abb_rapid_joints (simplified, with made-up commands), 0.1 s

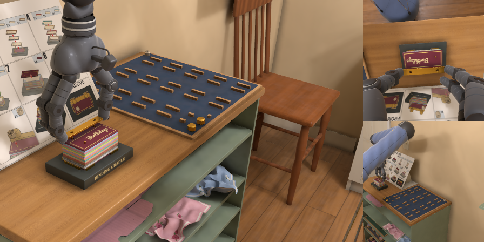R joints 114 6 -112 98 -67 21 111, 709 142 890, 0 0 -100, 33 94 0, 92, tips 0 -59 176, 15 59 178, -15 52 178. Torso joints 562. Camera 264 880 1346, 27 -84 -46, -94 -34 7
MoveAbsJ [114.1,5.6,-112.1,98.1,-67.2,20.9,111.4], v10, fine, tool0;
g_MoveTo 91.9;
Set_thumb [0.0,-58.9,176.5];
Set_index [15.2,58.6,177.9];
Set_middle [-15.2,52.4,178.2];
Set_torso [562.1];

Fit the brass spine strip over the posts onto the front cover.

MoveAbsJ [113.9,5.5,-112.2,98.0,-67.1,20.6,111.4], v20, fine, tool0;
g_MoveTo 77.0;
Set_thumb [0.0,-54.8,176.5];
Set_index [15.2,52.6,177.9];
Set_middle [-15.2,53.0,178.2];
